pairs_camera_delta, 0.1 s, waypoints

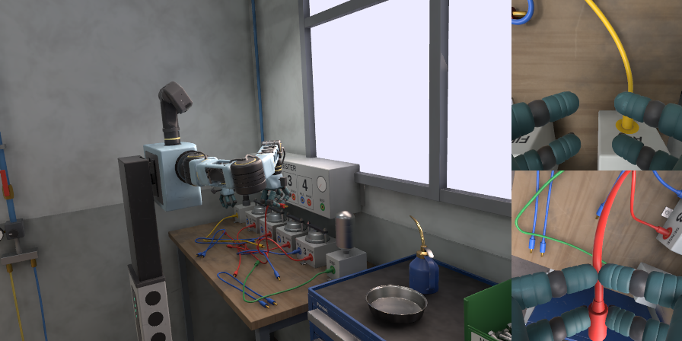R 75 142 1433, 8 98 17, 64 -18 74, 0, tips 18 -7 107, 19 9 107, -19 12 107, -19 -11 107. L -152 213 2182, 8 98 17, -44 -12 89, 23, tips 19 19 109, 19 -20 109, -19 -20 109, -19 20 109. Base. Camera 674, -7 -98 -17

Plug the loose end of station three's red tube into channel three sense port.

R: position x=+7 y=-40 z=+110 rotation rx=-2.7 ry=-33.6 rz=-5.9 thumb thumb_x=+0 thumb_y=+15 thumb_z=-14 index index_x=+0 index_y=-22 index_z=-24 middle middle_x=+0 middle_y=-23 middle_z=-24 ring ring_x=+0 ring_y=+22 ring_z=-24 | L: position x=+0 y=+0 z=+1 rotation rx=-0.1 ry=+0.0 rz=+0.0 grip=-1 thumb thumb_x=+0 thumb_y=+0 thumb_z=+0 index index_x=+0 index_y=+0 index_z=+0 middle middle_x=+0 middle_y=+0 middle_z=+0 ring ring_x=+0 ring_y=+1 ring_z=+0 | base forward=+0 left=+0 turn_left=+0.0
